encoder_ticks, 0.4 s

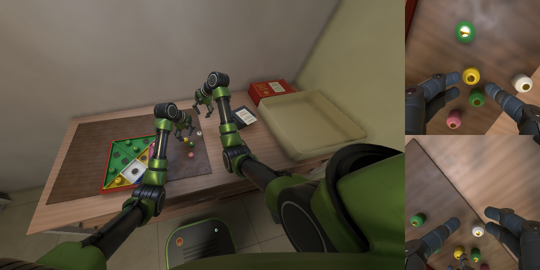R joints 1 37 88 32 -98 137, 682 -172 120, 0 0 -100, -58 -81 0, 33, tips 0 -25 145, 12 24 147, -12 25 147. L joints -23 28 93 28 -91 140, 590 -48 66, 0 0 -100, 33 -94 0, 32, tips 0 25 146, 12 -24 147, -12 -24 146. Torso joints 517. Base. Camera 107 -20 714, 58 -15 -80, -25 -97 0
2058,2466,3051,2416,936,3605,33,0,-25,145,12,24,147,-12,25,147,1789,2370,3106,2368,1007,3645,32,0,25,146,12,-24,147,-12,-24,146,517,0,0,2048

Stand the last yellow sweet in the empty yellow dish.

2057,2465,3051,2416,936,3606,33,0,-26,145,12,24,147,-12,24,147,1791,2366,3103,2369,1014,3641,33,0,25,145,12,-24,147,-12,-24,146,516,0,0,2048
